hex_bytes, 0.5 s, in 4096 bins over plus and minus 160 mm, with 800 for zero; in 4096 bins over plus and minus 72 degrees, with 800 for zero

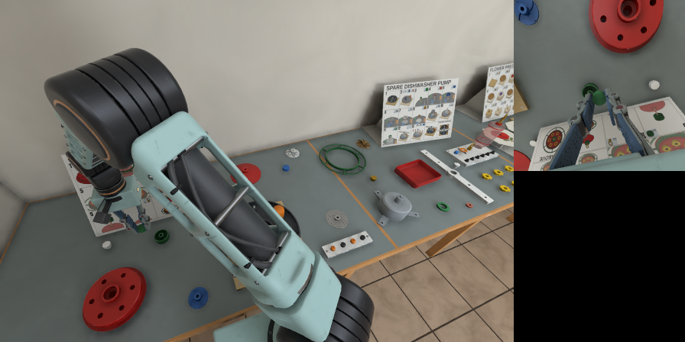R -359 603 361, 1 100 0, -95 0 -32, 23. Base. Camera 727, 0 71 70, 100 0 0

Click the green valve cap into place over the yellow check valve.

800800800800800800FFF7293DB800
